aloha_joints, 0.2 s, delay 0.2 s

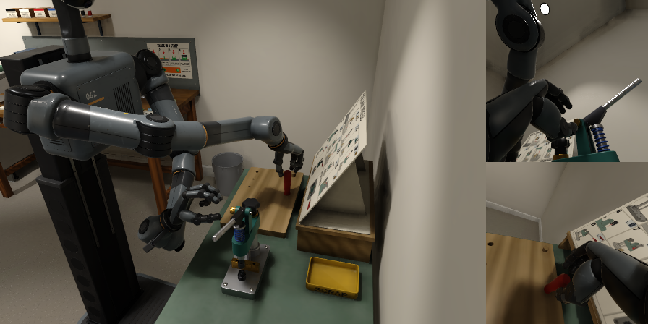R joints 80 -3 -84 53 70 -40 20, 568 283 119, -1 0 -100, 51 86 0, 41, tips 17 18 123, 26 76 125, 6 75 124, -13 40 67. L joints 31 0 -76 60 -95 -101 127, 498 -110 215, 100 9 3, 5 -24 -97, 28, tips 17 -24 124, 26 -69 125, 6 -69 124, -13 -41 66. Torso joints 709. Base. Camera 865 -737 742, -36 80 -48, 92 39 -4
[0.543, -0.004, -1.326, 1.042, -1.652, -1.756, 2.219, 0.29, 0.017, -0.024, 0.124, 0.026, -0.069, 0.125, 0.006, -0.069, 0.124, -0.013, -0.041, 0.066, 1.395, -0.060, -1.467, 0.933, 1.218, -0.694, 0.352, 0.42, 0.017, 0.018, 0.123, 0.026, 0.076, 0.125, 0.006, 0.075, 0.124, -0.013, 0.040, 0.067, 0.709, 0.000, 0.000, 0.000]

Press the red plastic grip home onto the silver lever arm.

[0.544, -0.002, -1.325, 1.046, -1.652, -1.755, 2.216, 0.29, 0.017, -0.024, 0.123, 0.026, -0.069, 0.125, 0.006, -0.069, 0.124, -0.013, -0.041, 0.067, 1.419, -0.079, -1.543, 0.898, 1.281, -0.636, 0.357, 0.31, 0.017, 0.023, 0.123, 0.026, 0.070, 0.125, 0.006, 0.069, 0.124, -0.013, 0.041, 0.066, 0.708, 0.000, 0.000, 0.000]
